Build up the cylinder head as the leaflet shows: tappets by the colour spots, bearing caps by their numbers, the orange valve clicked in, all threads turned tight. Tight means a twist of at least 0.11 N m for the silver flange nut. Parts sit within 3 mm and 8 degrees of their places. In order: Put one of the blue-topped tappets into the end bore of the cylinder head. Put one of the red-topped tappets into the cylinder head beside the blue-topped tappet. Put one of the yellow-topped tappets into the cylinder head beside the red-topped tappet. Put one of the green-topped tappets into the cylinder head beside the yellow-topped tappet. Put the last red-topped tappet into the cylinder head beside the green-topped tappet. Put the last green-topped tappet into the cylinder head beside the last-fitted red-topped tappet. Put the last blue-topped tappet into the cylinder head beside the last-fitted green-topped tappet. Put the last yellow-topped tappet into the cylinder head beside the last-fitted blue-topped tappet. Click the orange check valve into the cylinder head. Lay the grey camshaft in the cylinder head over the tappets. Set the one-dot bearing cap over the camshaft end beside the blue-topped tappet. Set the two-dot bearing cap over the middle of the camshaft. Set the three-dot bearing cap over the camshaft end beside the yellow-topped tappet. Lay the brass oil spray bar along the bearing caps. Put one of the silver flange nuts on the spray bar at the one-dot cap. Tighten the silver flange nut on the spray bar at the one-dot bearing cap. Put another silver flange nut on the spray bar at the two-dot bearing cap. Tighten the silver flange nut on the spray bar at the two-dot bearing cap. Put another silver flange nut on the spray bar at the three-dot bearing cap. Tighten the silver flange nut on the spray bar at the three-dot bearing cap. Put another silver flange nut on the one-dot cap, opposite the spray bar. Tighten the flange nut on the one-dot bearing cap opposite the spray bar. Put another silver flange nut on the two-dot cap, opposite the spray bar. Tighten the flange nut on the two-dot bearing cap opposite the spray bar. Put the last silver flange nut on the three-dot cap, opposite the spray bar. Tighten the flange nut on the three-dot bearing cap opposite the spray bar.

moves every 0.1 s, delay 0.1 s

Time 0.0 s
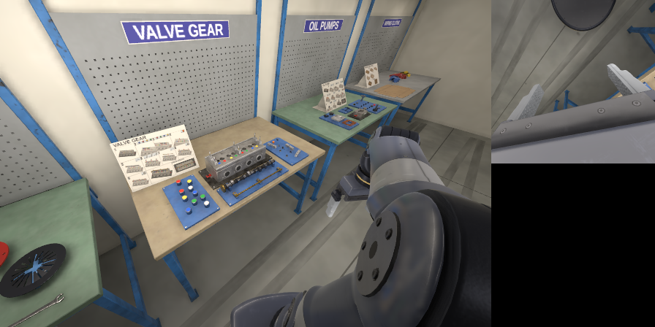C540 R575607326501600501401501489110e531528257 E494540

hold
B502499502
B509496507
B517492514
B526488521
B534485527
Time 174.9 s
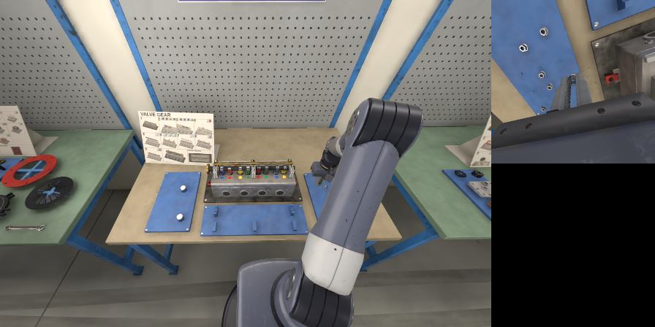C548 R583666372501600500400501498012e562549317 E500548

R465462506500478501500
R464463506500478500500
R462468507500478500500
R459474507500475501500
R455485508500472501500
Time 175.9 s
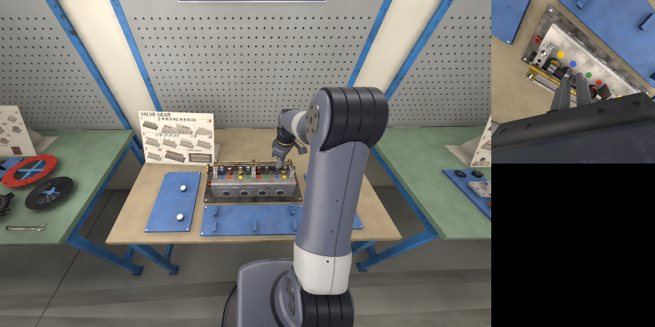C548 R534644381501600500448500414012e538539310 E500548

R450499508500470501500
R450498508500470501500
R450498509501469501500
R449499509500469501500
R450498509500470501500
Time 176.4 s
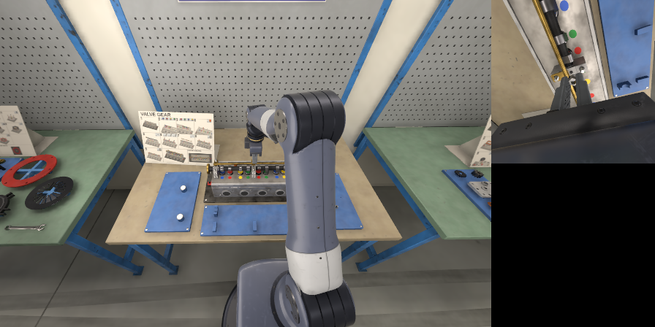C548 R506643386500600500505500400012e526543314 E500548

R450498509500469501500
R450498509500469501500
R450499509501470501500
R451499508501471501500
R455498507500473500500
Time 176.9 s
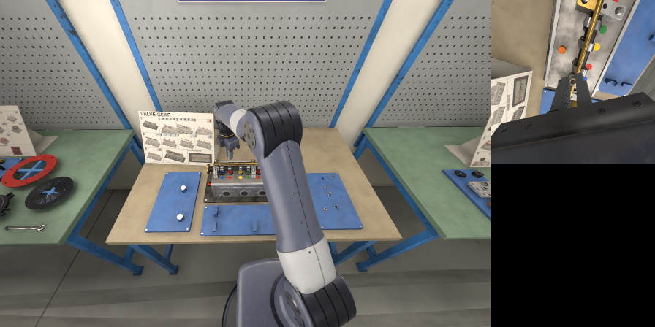C548 R478643391500600500560500420012e513551319 E500548

R465498506500478500500
R476499504500484501500
R489499502500492501500
hold
hold
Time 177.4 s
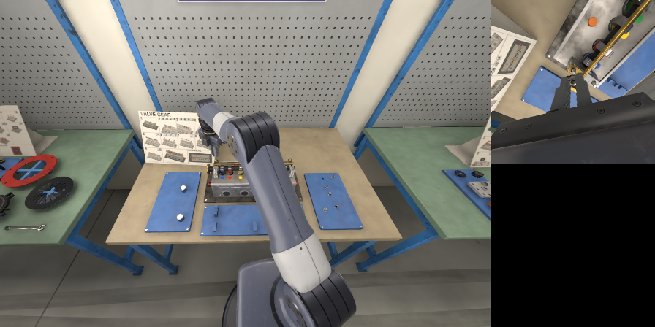C548 R463642393500600499581500442012e504560323 E500548

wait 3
R502499498
hold
hold
R502499499
hold
hold
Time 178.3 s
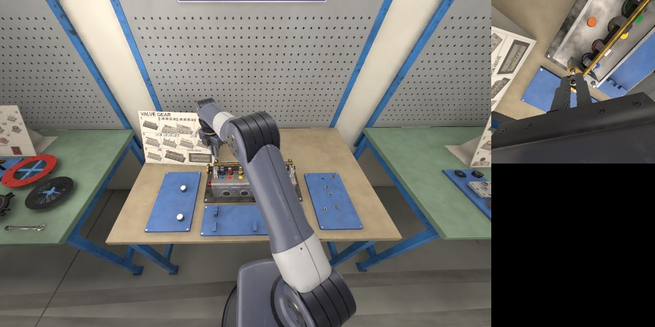C548 R464643393500600499581500441012e504560323 E500548

R501500499
R501502499
R501504499
R501504499
R501504499
R501503499
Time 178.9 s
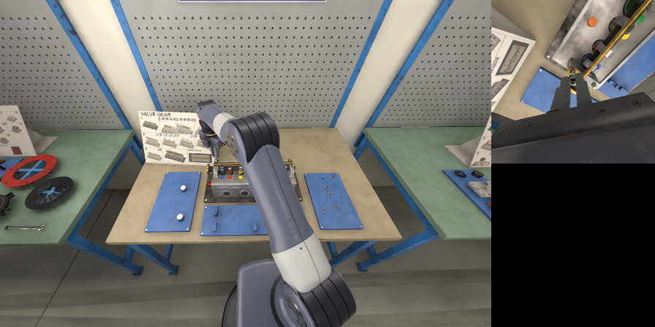C548 R464644393500600499581500441012e504560323 E500548

R501504498
R501504498
R501504499
R501503499
R501504499
